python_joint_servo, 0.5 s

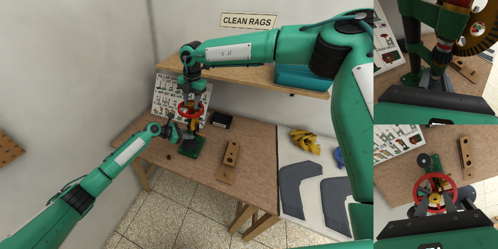R joints 116 17 -118 79 -61 77 90, 664 -72 330, 0 0 -100, -61 -79 0, 38. L joints 43 17 -49 80 87 -49 -51, 668 -73 134, 18 -89 -41, -98 -20 0, 27. Torso joints 674. Head -5 42. Camera 139 -7 692, 74 -6 -67, -9 -100 0
right.servo_j([2.023, 0.292, -2.064, 1.374, -1.068, 1.337, 1.573])
right.gripper.move(0.038)
left.servo_j([0.750, 0.289, -0.858, 1.389, 1.524, -0.847, -0.898])
left.gripper.move(0.027)
torso.move(0.674)
head.move(-0.085, 0.735)

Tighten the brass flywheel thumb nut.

right.servo_j([1.943, 0.323, -1.933, 1.367, -1.174, 1.422, 0.506])
left.servo_j([0.750, 0.288, -0.859, 1.383, 1.524, -0.849, -0.895])
left.gripper.move(0.000)
